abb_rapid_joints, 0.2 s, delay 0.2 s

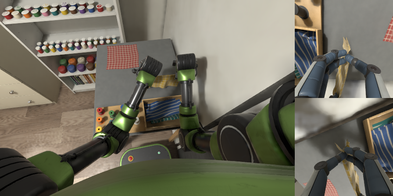R joints 4 5 121 -11 -81 -170, 534 -286 143, 8 -6 -100, -95 31 -9, 0, tips 0 0 143, 12 10 145, -12 11 146. L joints -41 21 98 -28 -83 -145, 542 -97 143, 8 0 -100, 100 0 8, 0, tips 0 11 141, 12 -2 142, -12 1 144. Torso joints 603. Base. Camera 94 -13 808, 43 -8 -90, -18 -98 0
T_ROB_R: MoveAbsJ [4.4,4.5,120.5,-11.4,-80.9,-170.0], vmax, fine, tool0;
T_ROB_R: g_MoveTo 0.0;
T_ROB_R: Set_thumb [0.0,-0.2,142.8];
T_ROB_R: Set_index [11.5,9.6,144.8];
T_ROB_R: Set_middle [-11.5,10.7,145.6];
T_ROB_L: MoveAbsJ [-40.5,21.2,97.6,-27.6,-83.0,-144.9], vmax, fine, tool0;
T_ROB_L: g_MoveTo 0.0;
T_ROB_L: Set_thumb [0.0,10.9,141.2];
T_ROB_L: Set_index [11.5,-1.6,142.3];
T_ROB_L: Set_middle [-11.5,0.9,144.2];
Set_torso [603.1];
Set_base [0.0,0.0,0.0];

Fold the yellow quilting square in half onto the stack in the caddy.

T_ROB_R: MoveAbsJ [4.4,3.2,121.9,-11.7,-80.6,-170.2], vmax, fine, tool0;
T_ROB_R: Set_thumb [0.0,24.4,124.9];
T_ROB_R: Set_index [11.5,-10.7,134.5];
T_ROB_R: Set_middle [-11.5,-12.7,134.1];
T_ROB_L: MoveAbsJ [-41.3,20.2,99.1,-28.3,-83.6,-144.0], vmax, fine, tool0;
T_ROB_L: Set_thumb [0.0,-9.9,130.0];
T_ROB_L: Set_index [11.5,11.4,135.0];
T_ROB_L: Set_middle [-11.5,20.3,132.6];
Set_base [0.0,0.1,0.0];
